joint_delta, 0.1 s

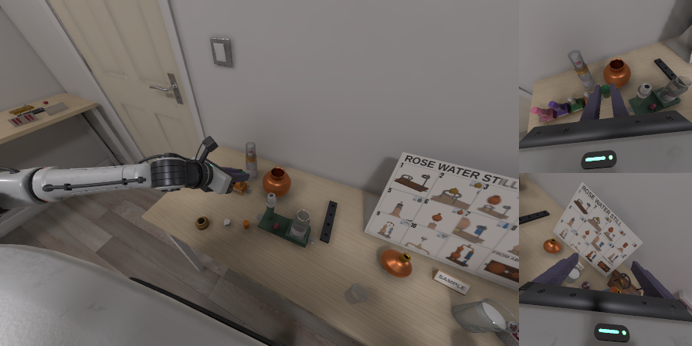R joints -26 34 76 132 -100 87 -43, 336 -514 1056, 83 1 -55, 28 -87 41, 128. L joints 47 70 -67 131 28 -49 -124, 505 216 922, 73 -26 -63, -33 -94 1, 21. Torso joints 371. Base. Head 20 46. Camera 146 27 1341, 66 23 -72, 33 -94 0

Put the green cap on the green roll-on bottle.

L482493508443464500545479 B500500500
